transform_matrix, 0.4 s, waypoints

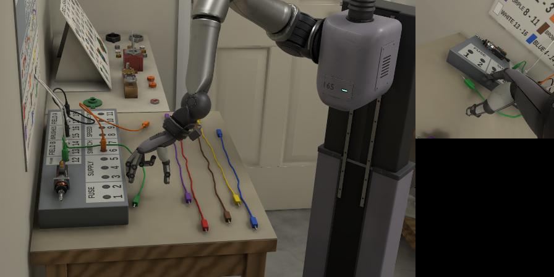R 562 -220 930, 20 14 -97, 67 -74 3, 68, tips 12 1 105, 20 82 106, 5 81 106, -8 34 55. Base. Camera 1588 753 1700, -71 -56 -42, -64 77 5
matrix: 0.711 0.675 0.200 0.562 0.661 -0.737 0.140 -0.220 0.242 0.033 -0.970 0.930; gripper: 0.068; thumb: 0.012 0.001 0.105; index: 0.020 0.082 0.106; middle: 0.005 0.081 0.106; ring: -0.008 0.034 0.055
base: 0.000 0.000 0.000

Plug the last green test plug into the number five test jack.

matrix: 0.816 0.536 0.216 0.586 0.528 -0.844 0.100 -0.201 0.236 0.032 -0.971 0.911; gripper: 0.069; thumb: 0.013 -0.002 0.105; index: 0.020 0.081 0.105; middle: 0.005 0.081 0.105
